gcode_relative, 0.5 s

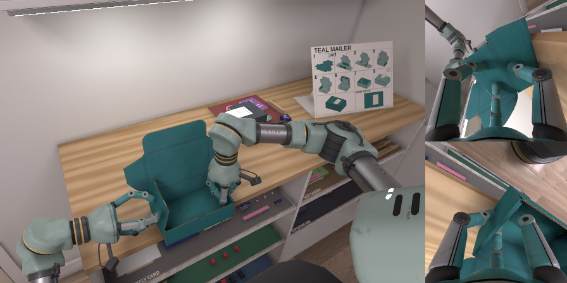R 505 -131 30, 1 0 -100, -1 100 0, 1, tips 0 -10 143, 5 6 142, -6 6 142. L 511 76 83, -2 -98 -18, 0 18 -98, 46, tips 0 32 147, 26 -15 147, -26 -15 147. Base. Camera 67 169 650, 68 -40 -62, -49 -87 3

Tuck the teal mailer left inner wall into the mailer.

T1 G91 G1 X0.0 Y0.0 Z0.0 A0.0 B0.0 C0.0 S17.9
T2 G91 G1 X0.2 Y-12.5 Z-4.5 A24.5 B-0.6 C0.0 S45.5
T2 M100 (thumb) 0.0 -2.7 -0.3
T2 M100 (middle) -1.1 -0.2 0.2
